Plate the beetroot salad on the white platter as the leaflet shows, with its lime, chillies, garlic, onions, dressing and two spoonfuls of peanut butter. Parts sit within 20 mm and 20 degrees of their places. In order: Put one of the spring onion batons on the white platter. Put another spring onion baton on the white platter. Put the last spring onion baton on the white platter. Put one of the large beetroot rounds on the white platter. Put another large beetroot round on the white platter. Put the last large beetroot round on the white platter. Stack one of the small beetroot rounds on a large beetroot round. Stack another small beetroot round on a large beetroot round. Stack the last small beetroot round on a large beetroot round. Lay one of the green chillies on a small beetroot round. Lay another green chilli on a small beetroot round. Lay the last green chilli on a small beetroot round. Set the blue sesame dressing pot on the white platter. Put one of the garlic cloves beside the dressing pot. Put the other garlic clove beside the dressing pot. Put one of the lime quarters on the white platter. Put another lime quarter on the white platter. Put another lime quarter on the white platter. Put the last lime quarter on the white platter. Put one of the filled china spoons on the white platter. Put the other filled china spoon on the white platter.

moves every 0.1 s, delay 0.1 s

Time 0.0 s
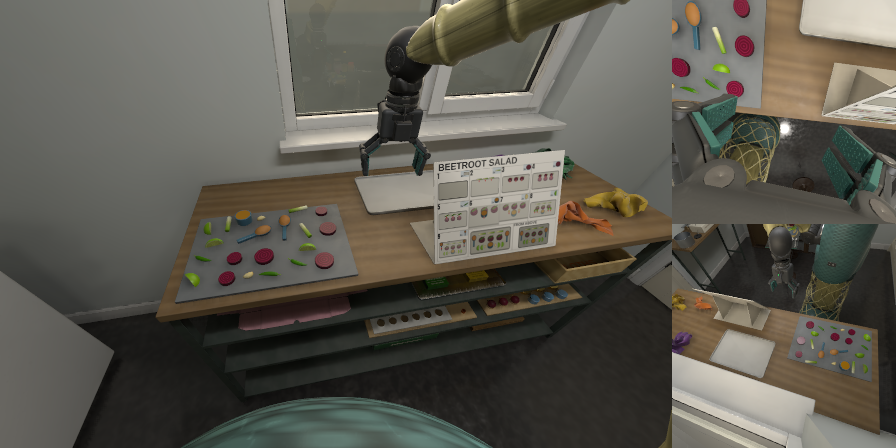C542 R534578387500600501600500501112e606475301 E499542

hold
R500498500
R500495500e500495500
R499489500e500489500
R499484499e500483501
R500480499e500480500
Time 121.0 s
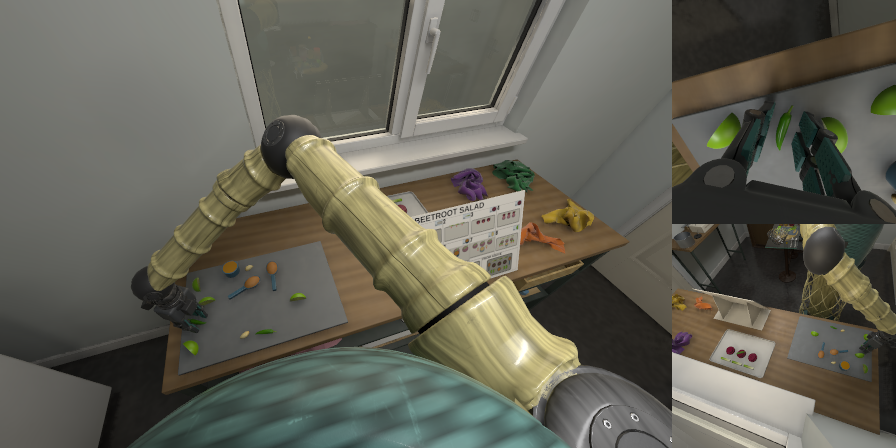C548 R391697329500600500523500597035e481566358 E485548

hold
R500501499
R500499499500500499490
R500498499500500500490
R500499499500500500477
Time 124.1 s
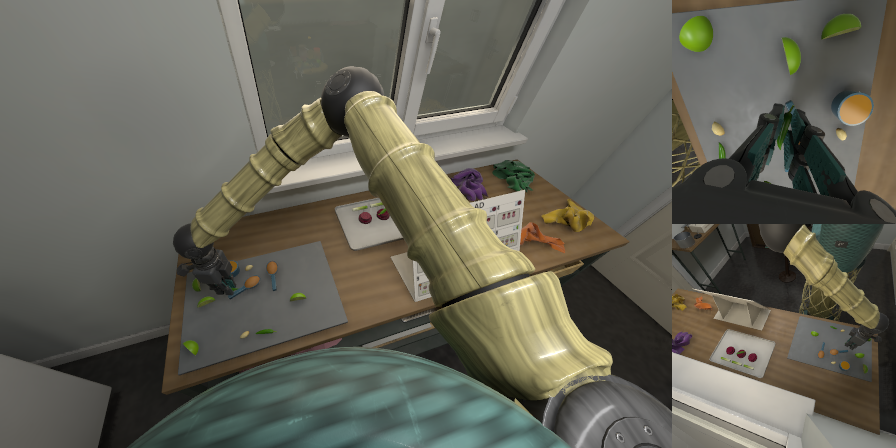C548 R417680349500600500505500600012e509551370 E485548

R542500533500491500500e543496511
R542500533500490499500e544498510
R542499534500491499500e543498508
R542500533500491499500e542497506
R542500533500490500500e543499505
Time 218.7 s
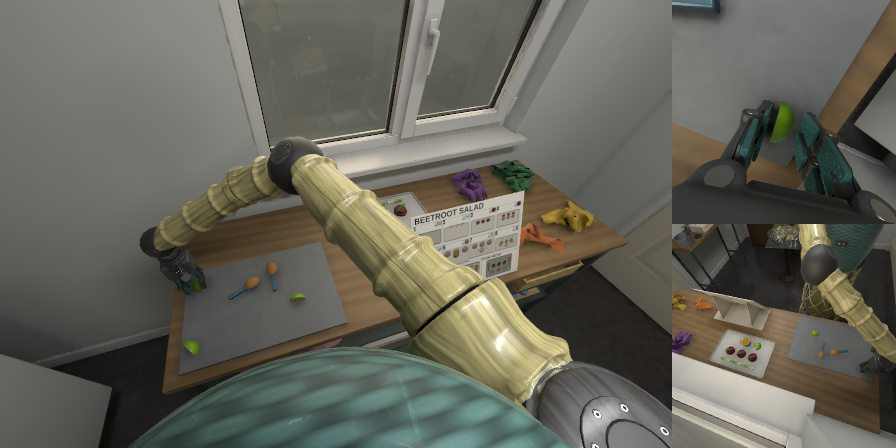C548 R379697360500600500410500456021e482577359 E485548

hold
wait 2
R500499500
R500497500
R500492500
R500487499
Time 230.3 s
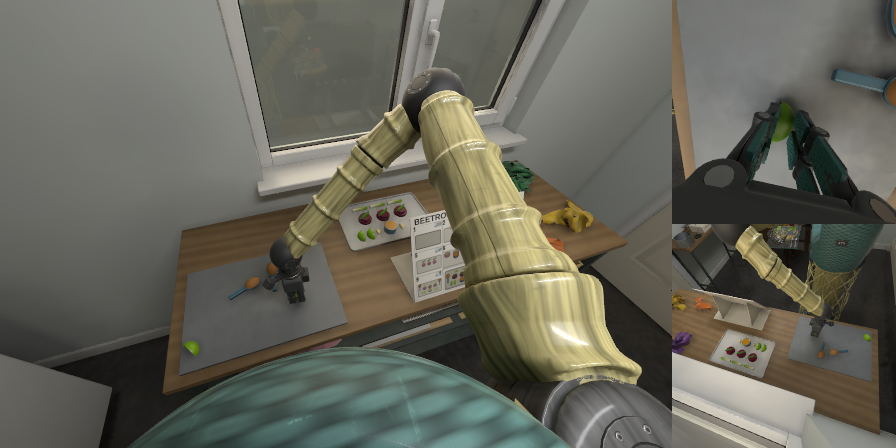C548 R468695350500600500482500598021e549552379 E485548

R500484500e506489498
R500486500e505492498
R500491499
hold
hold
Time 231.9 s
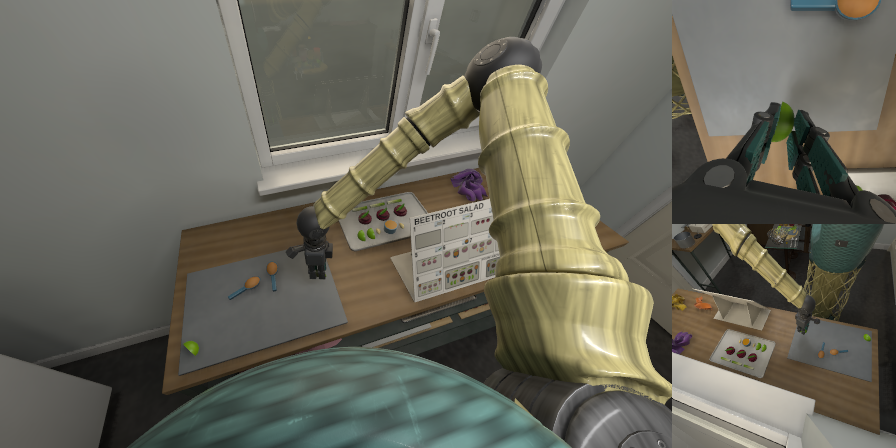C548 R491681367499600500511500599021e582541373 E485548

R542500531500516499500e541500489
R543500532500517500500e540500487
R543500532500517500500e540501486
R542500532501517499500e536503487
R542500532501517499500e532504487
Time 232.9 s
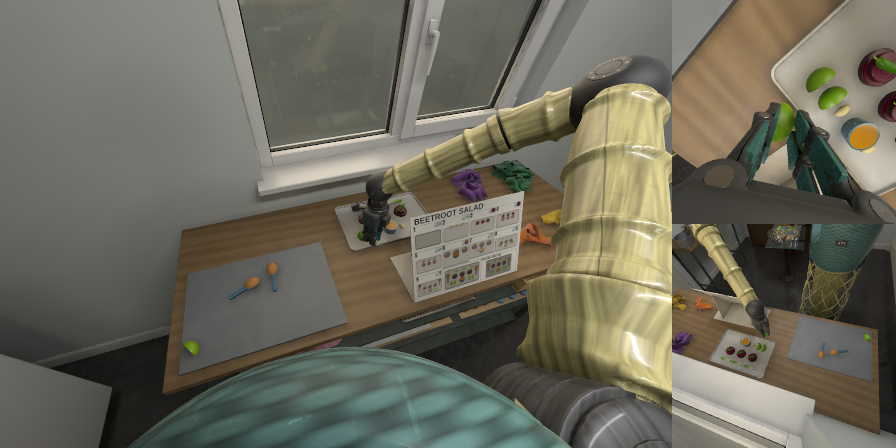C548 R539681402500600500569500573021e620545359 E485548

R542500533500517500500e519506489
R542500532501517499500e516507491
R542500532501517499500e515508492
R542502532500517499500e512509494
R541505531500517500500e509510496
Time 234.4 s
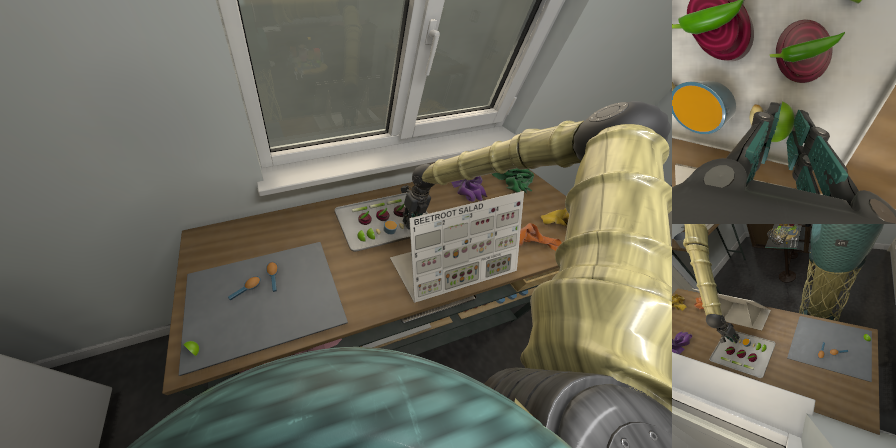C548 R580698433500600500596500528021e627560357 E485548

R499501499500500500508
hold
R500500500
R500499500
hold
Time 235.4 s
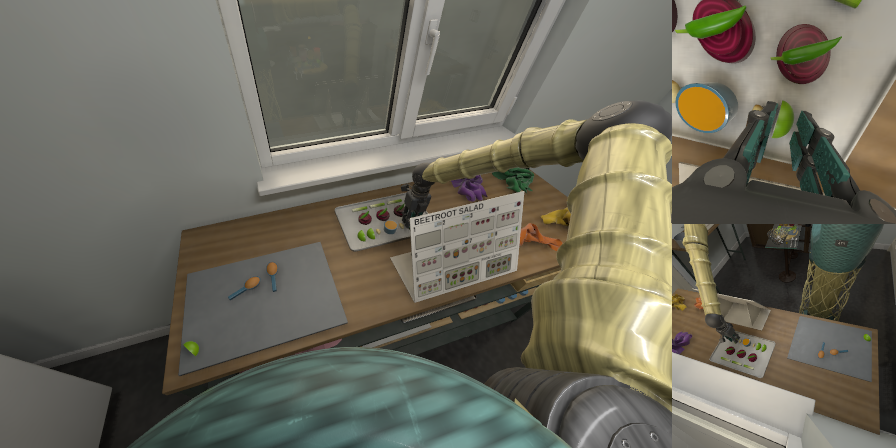C548 R580695433500600500596500528031e628559356 E485548

R484470490
R471474481500498500500
R461482474500497499500e493482501
R456490470499496499504e489487505
R453495469499495500500e485490508
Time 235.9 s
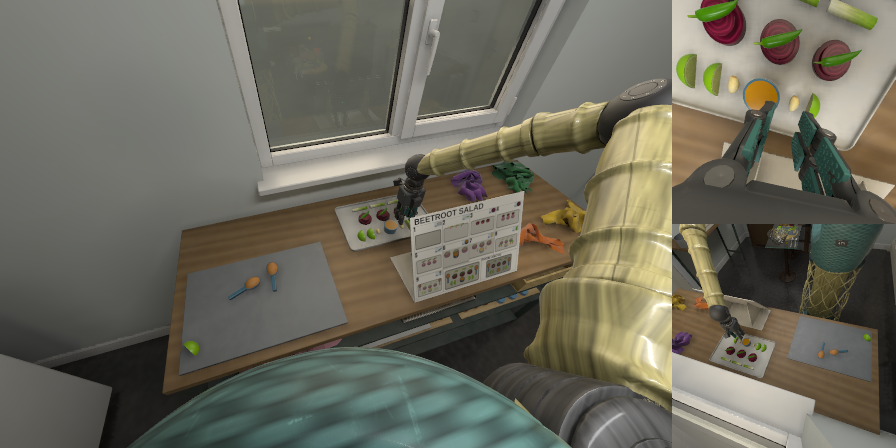C548 R567682424500600501595500531035e629549354 E485548

R453498470499495500503e481489510
R454499469500495500500e479490511
R453499469500495501503e477491512
R453499469499495501500e475493513
R454499470499495500500e474494513
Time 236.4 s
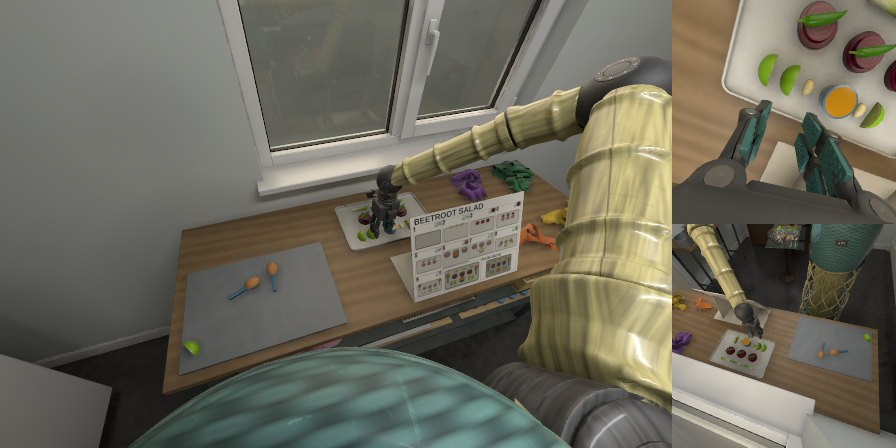C548 R539681406500600500591500541042e616543361 E485548

R454500470500494500500e470494514
R455500470500494500503e467494514
R454500469500495500500e466496514
R454500469500495500500e465497513
R454500469499495501500e464497512
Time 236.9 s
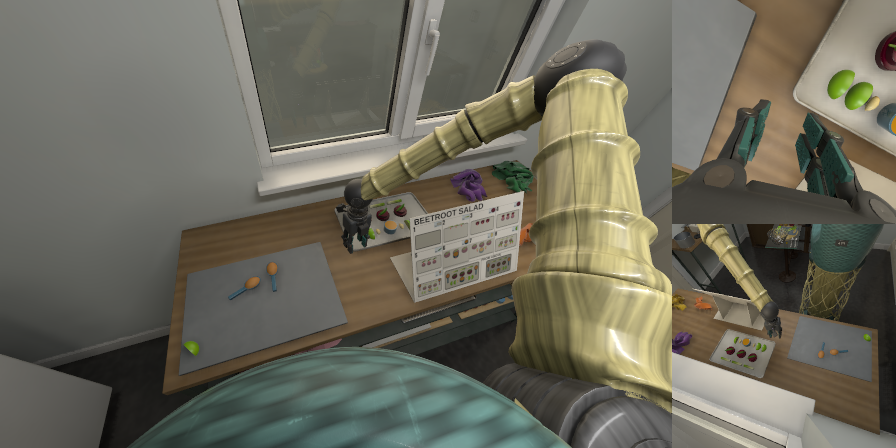C548 R516681391501600501587499549045e601540367 E485548

R454499470499495501500e461499512
R454499470500495500500e459500512
R455500470500495500500e458500510
R455500470500495501500e457501508
R454500470500494501500e456501507
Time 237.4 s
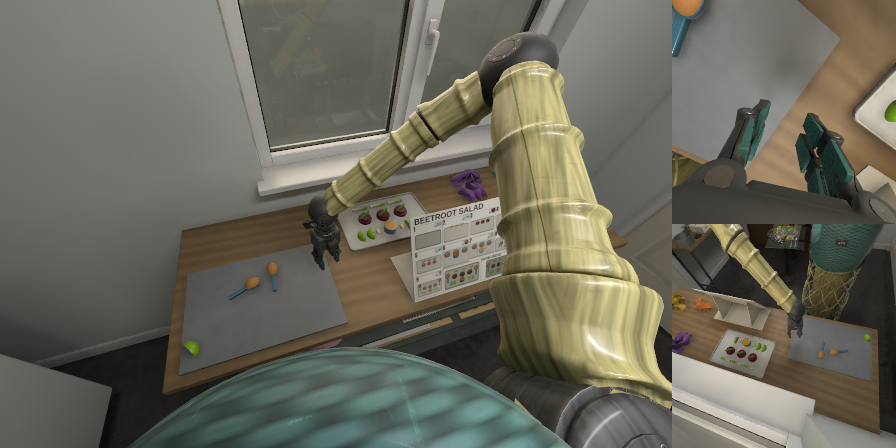C548 R491681374501600500582499557045e579539373 E485548

R454499469499494500500e454502506
R454500469499495500500e455505505
R454500470500495500500e455504503
R454500470500495501500e454505501
R455500470500495501500e455504499
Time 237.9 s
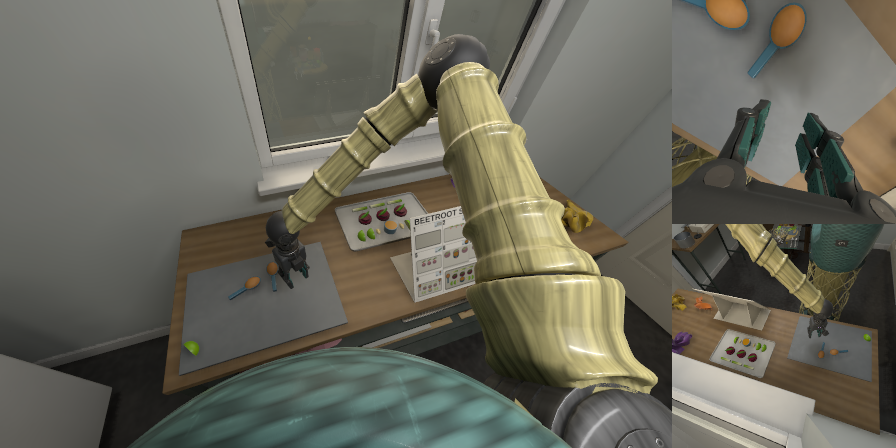C548 R465681357501600500576499565045e553540376 E485548

R455500470500495500500e453505497
R454500470500495500500e452507495
R454500470500495500500e455506494
R454500471500495501500e456508492
R454500470500494501500e455509490
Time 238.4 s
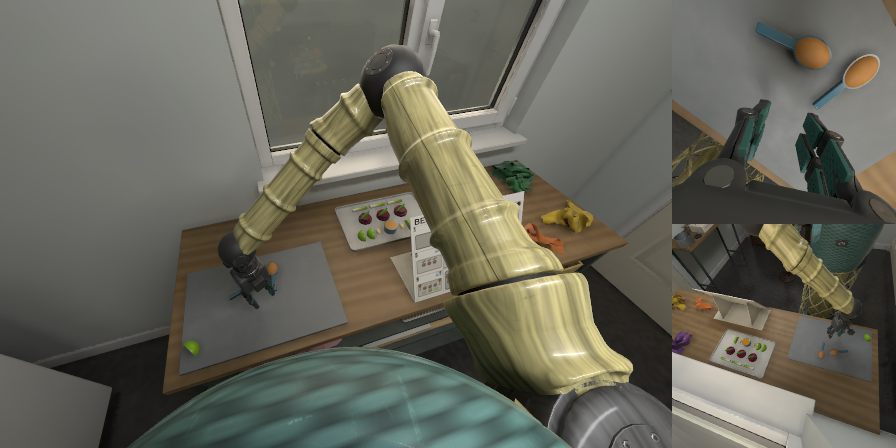C548 R438681339500600500569499573045e522544373 E485548

R454500470500494500500e454510488
R453500469500495500500e456510487
R454501470500495501500e457511485
R454501470500495501500e457512483
R456503471500495501500e460513483
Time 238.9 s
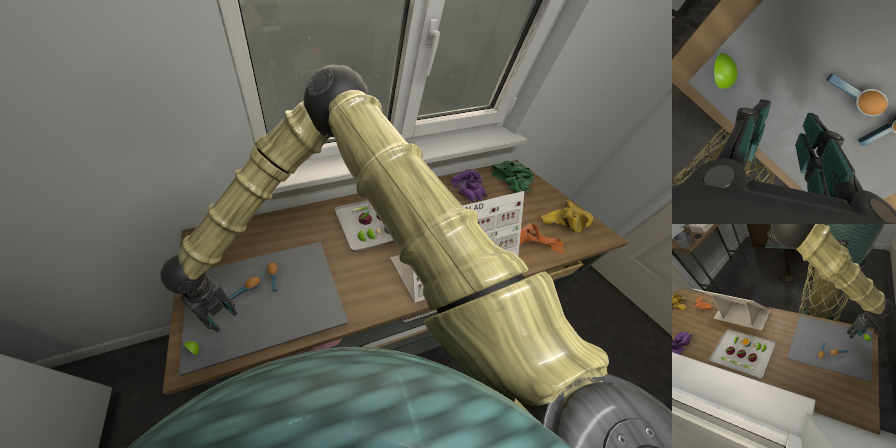C548 R412681323501600500561499579045e497550365 E485548

R459506473500496501500e463515483
R466509478500497501500e468515484
R474510483e475515487
R483511489
R491513493
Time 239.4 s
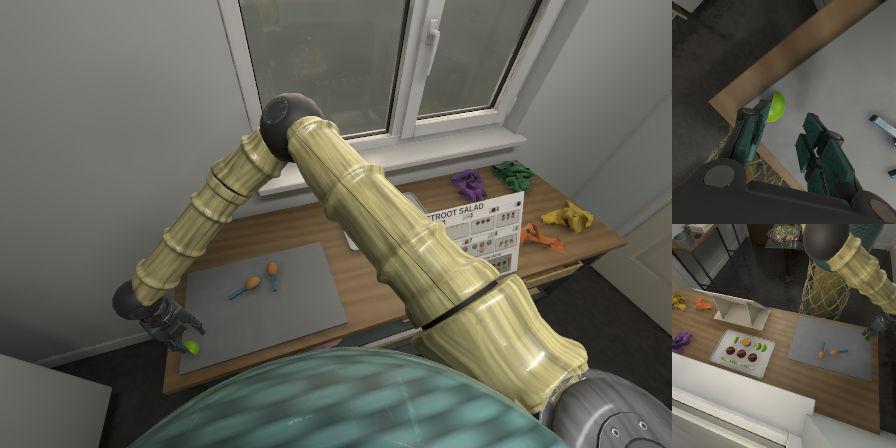C548 R396686311500600500557500582045e481558357 E485548

R496513497
R499510499
R500505500500499500500
hold
hold
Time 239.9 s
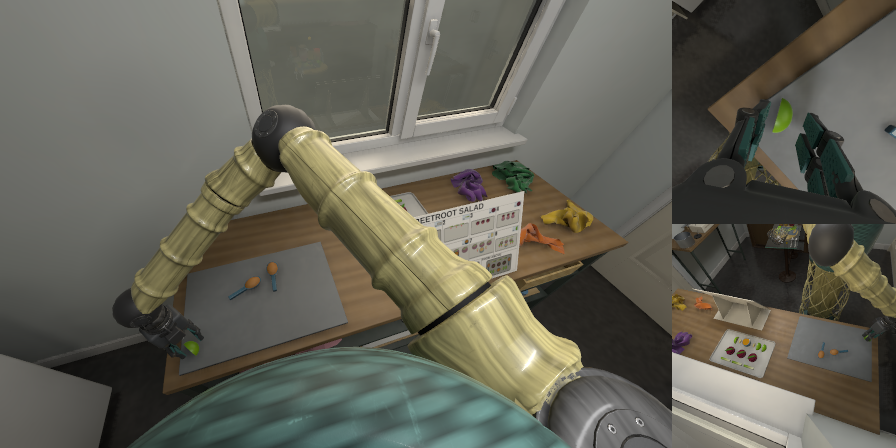C548 R394691311500600500556500583045e479561356 E485548

hold
hold
R501501501
hold
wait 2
R501504499e504510504
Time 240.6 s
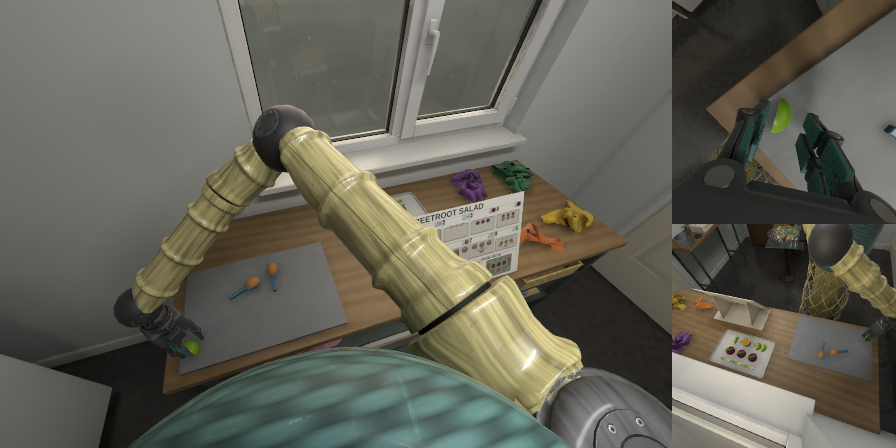C548 R395691311500600500556500583045e479561356 E485548

R501509499e506517506
R501512500500501500500e503520504
R500512500e502519503
R499511499e502513502
R500508500e501508501
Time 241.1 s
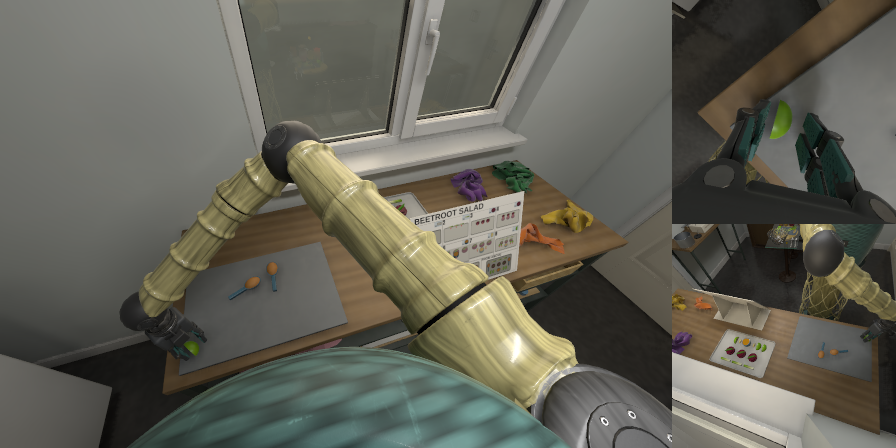C548 R395696311500600500557500582045e481569358 E485548

R501504500
hold
R500500499
R500499500500500500470
R500500500
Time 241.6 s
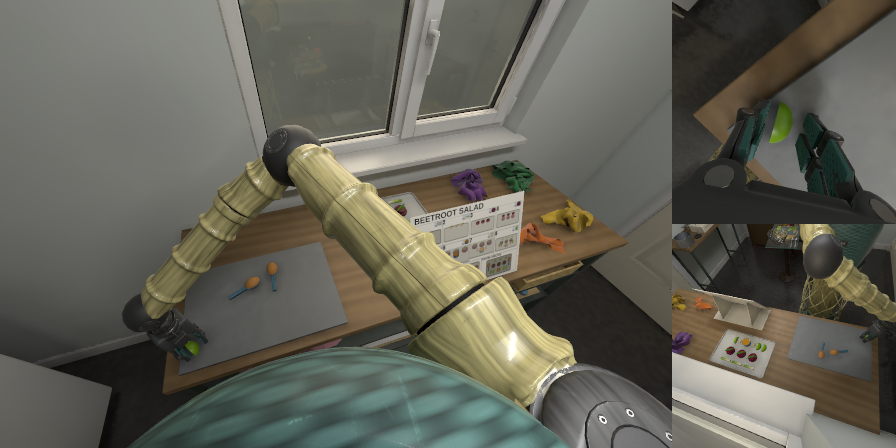C548 R395698311500600500557500582042e481571358 E485548

R500500500
hold
hold
R500499500
R500497500
R500492500
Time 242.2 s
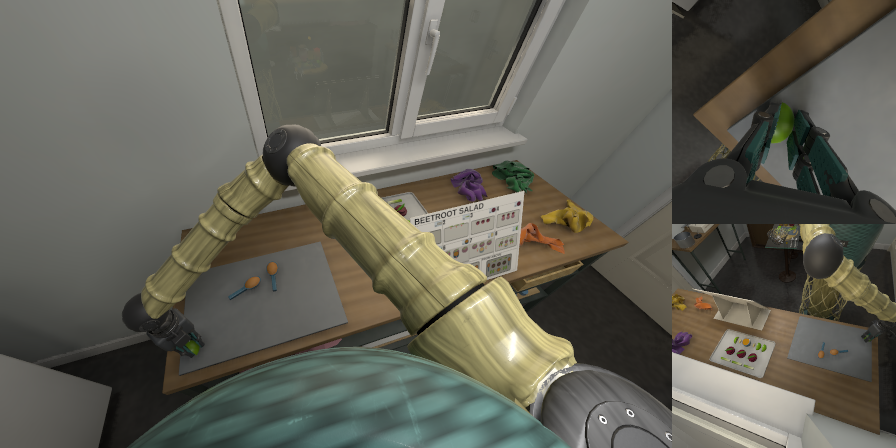C548 R395697311500600500557500582021e481571358 E485548

R500487500
R500484500
R500484500e504491502
R500487500e504493502
R500492500e502496501
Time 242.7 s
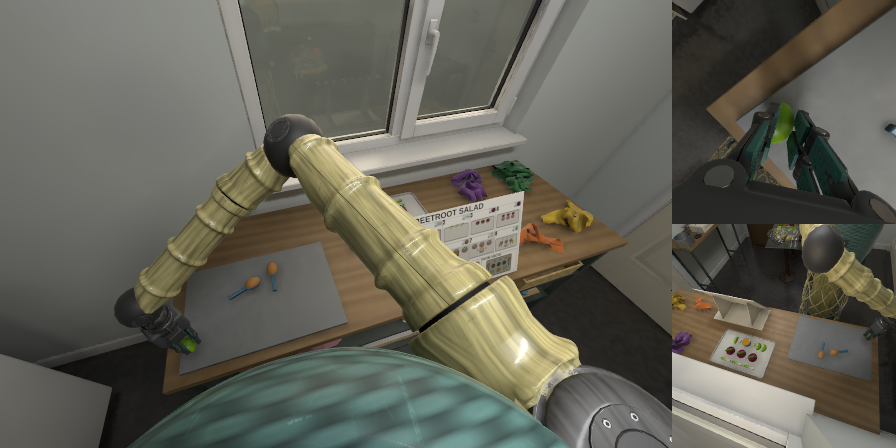C548 R395690311500600500557500582021e482566359 E485548

R500496499
hold
hold
hold
R502493502
R506487504
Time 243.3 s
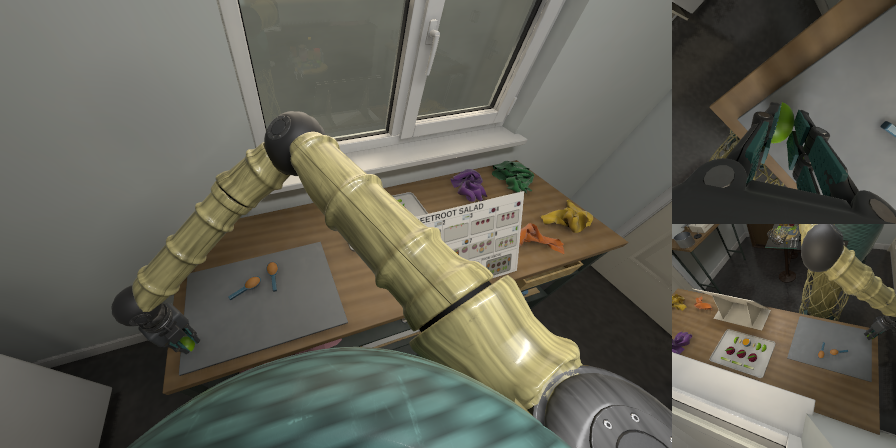C548 R395689311500600500557500582021e483565359 E485548

R516486510e517487509
R527487517500501500500e527486514
R537489524500503500500e536486518
R543493527500504500500e541487519
R544496528500505499500e543487518
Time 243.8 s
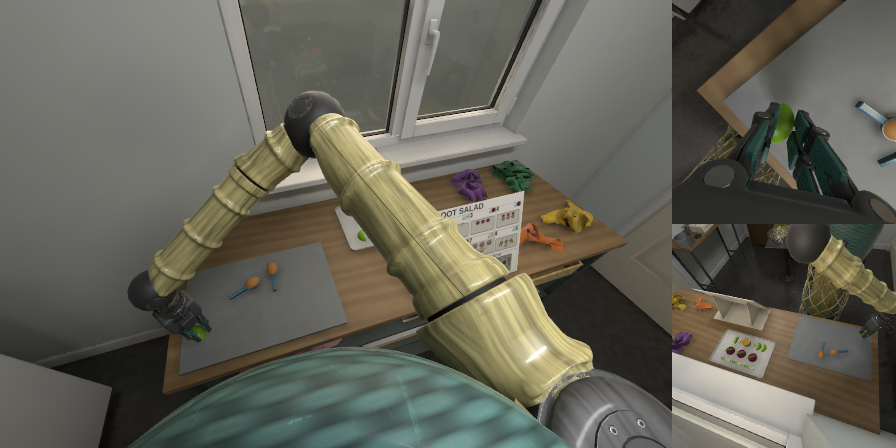C548 R409682320499600500559500580021e499556367 E485548

R544498528499505499500e542488515
R545499528499505499500e543491514
R545499528500505499500e545491513
R546500528500505499500e545492511
R545500528500504500500e546492509
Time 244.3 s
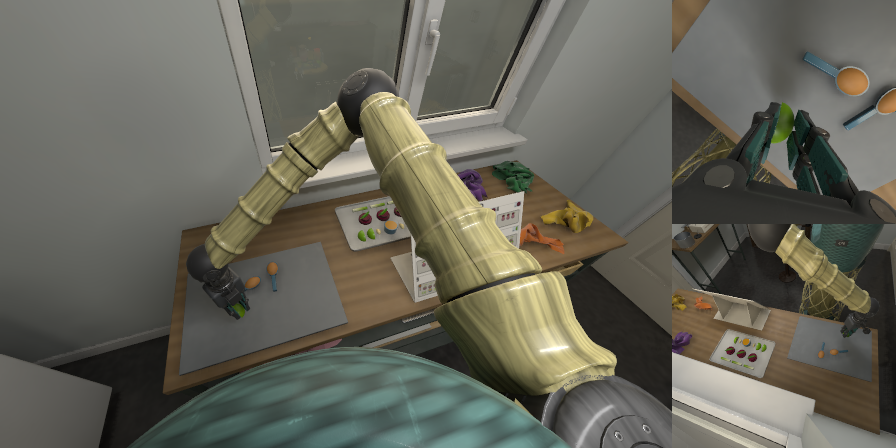C548 R433681335500600500567500575021e524551375 E485548

R544499529500505500500e546491507
R545500529500505499500e547493506
R545500529500505499500e547494504
R544500528500505500500e548495502
R544500528500505500500e548496500
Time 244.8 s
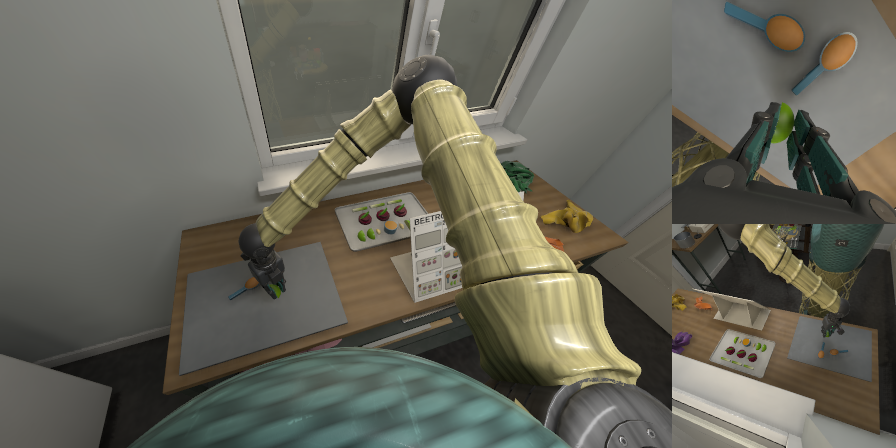C548 R455681350500600500573500569021e545548378 E485548

R545499528500504499500e547494498
R545499528500504499500e545495496
R544500528500505499500e544495494
R544500529501505500500e545496492
R545500529501505500500e545498491
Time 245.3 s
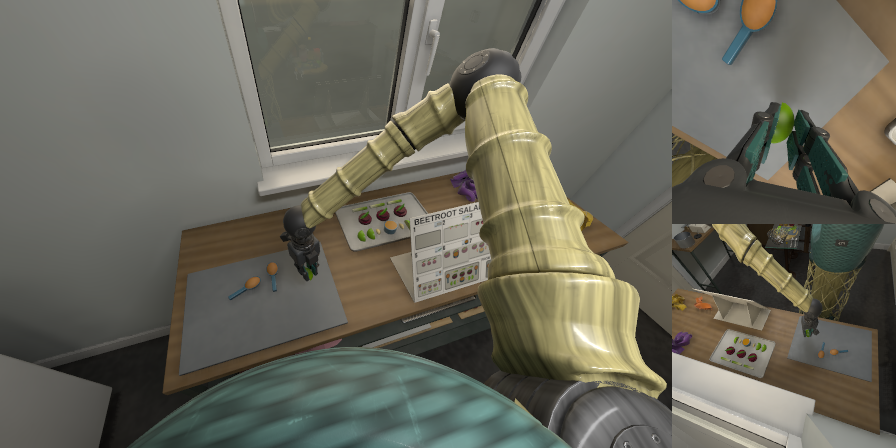C548 R480681366500600499578501562021e571545376 E485548

R544499528500505499500e544498490
R544500529500505499500e542500489
R543500528500505500500e539501488
R545500529500505500500e540499486
R545500529500505499500e537501486
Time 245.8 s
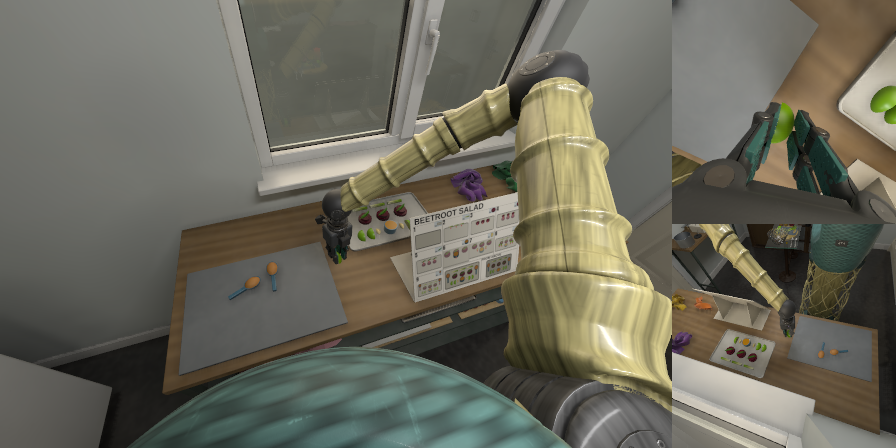C548 R507681383499600500584501554021e600545369 E485548

R544500528500505499500e534503486
R543499529501505500500e535502484
R544499528501505500500e532503484
R544500528500504499500e529504485
R544500528500504499500e526505486
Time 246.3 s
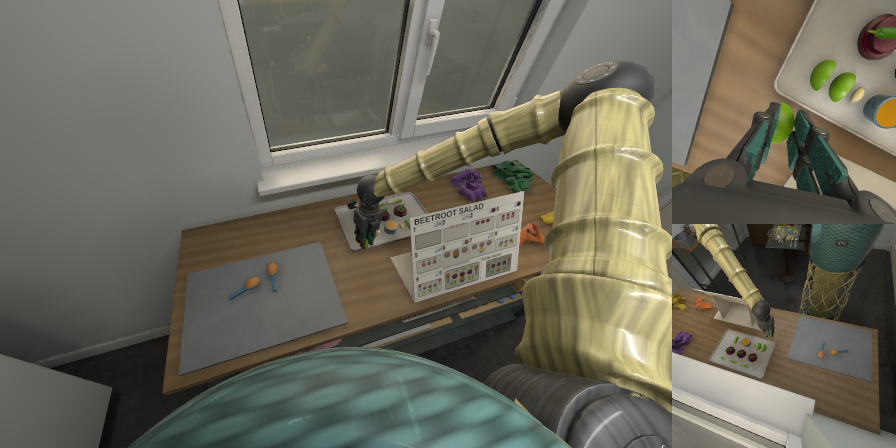C548 R530681398499600500589501546021e615546362 E485548

R543500528500505499500e524504486
R544500529501505499500e523505486
R544499529501505500500e521507487
R543499529500505500500e519507488
R543500528500505499500e516508490
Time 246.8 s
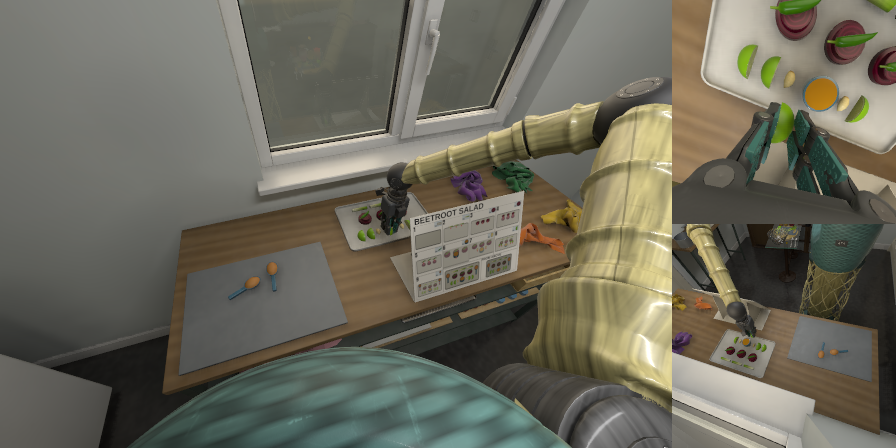C548 R557681415499600500593501537021e631551353 E485548

R544501528501505499500
R543503528501504500500
R543505528500504500500e509512495
R540510527500503499500e505513498
R535516523501502499500e501515502
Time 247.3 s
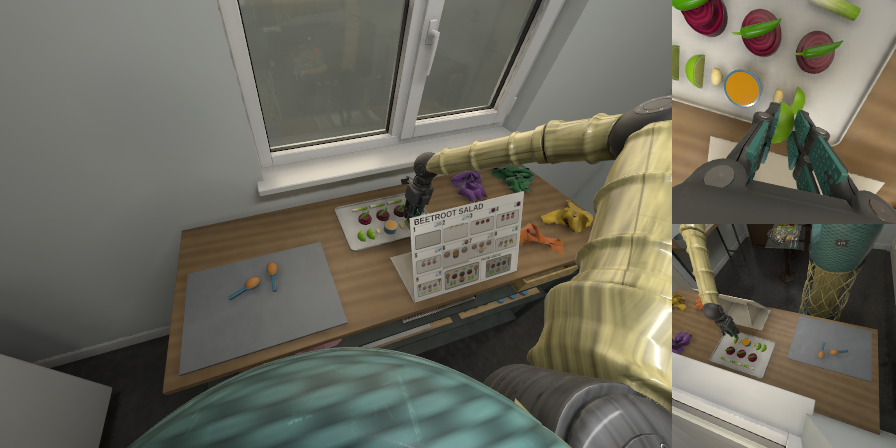C548 R581683431499600499596501530021e636557350 E485548

R521522514
R508524505
R501521501
R499517499
R499513499
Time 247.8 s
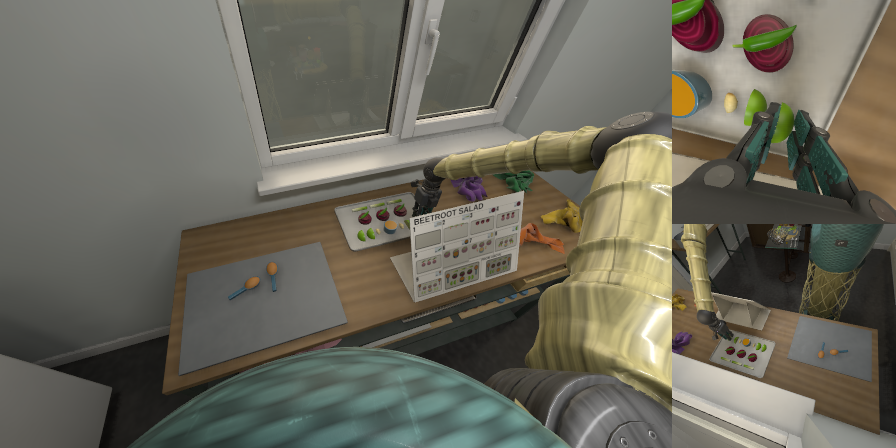C548 R589694436500600500596500529021e634562352 E485548

R499510499
R499506500
R499503500500501500510
R499501499500501500507
hold
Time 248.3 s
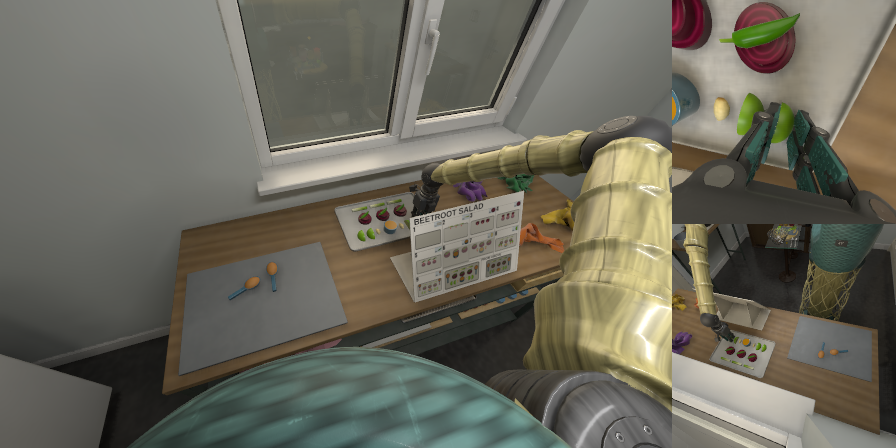C548 R589699436500600500596500528029e632564354 E485548

hold
hold
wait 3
R499498499
hold
R499499499
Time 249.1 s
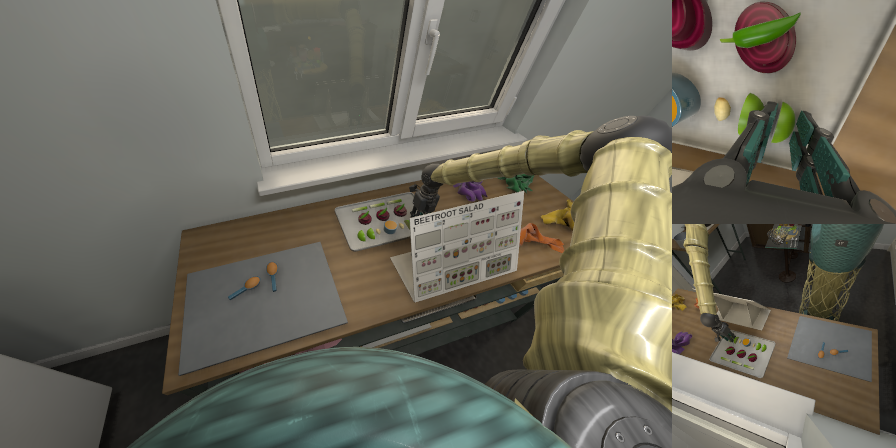C548 R589699436500600500596500528028e632564354 E485548

hold
hold
R499493500
R499486500e506494494
R500477499e509492492
R498472498500500500503
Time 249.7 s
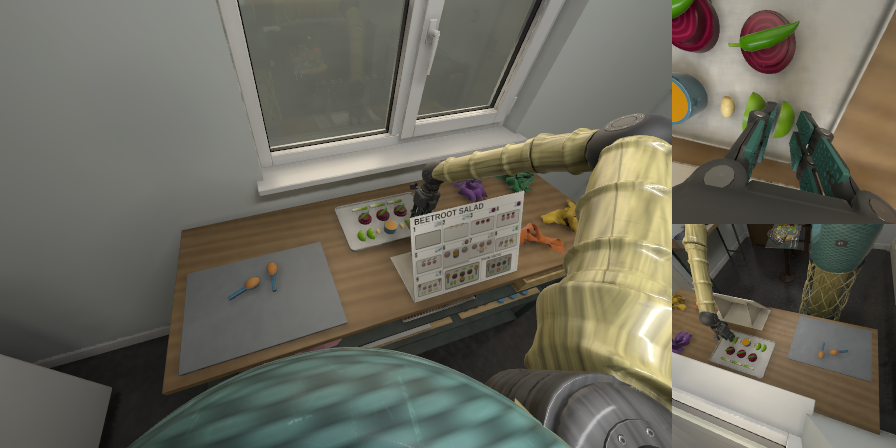C548 R589693436500600500596500528028e635562352 E485548

R485471493500501500500
R471473486500503500500
R460481481500505499500e494485502
R453488478499508500500e488487507
R451494477499510500500e484489510
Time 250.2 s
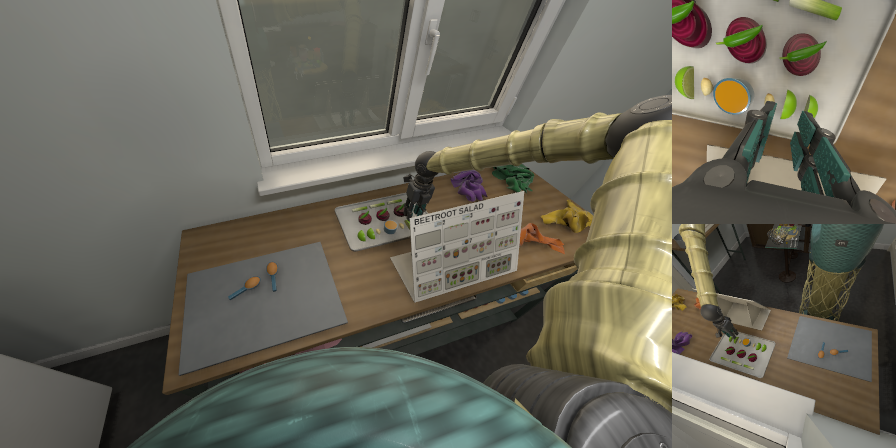C548 R576682430500600501598500522031e635554351 E485548

R452497477500510500500e481490512
R452500476500510500503e479491513
R451499476499510500500e477491514
R451499476499510500500e474491515
R451499477500510500500e472491515
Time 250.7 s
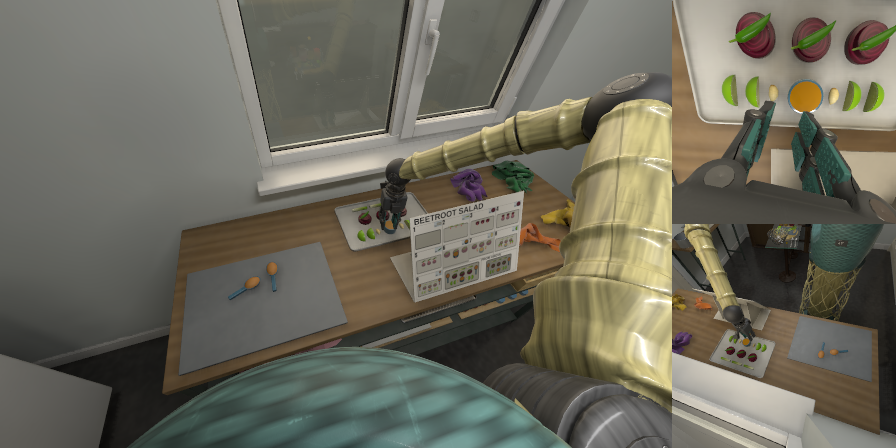C548 R549681417501600500600499503034e624549357 E485548

R452500477500510500500e470492515
R453500477500509501500e470493514
R452499477500509501500e468494514
R452499477500510500500e467495514
R452500476499510500500e464495514
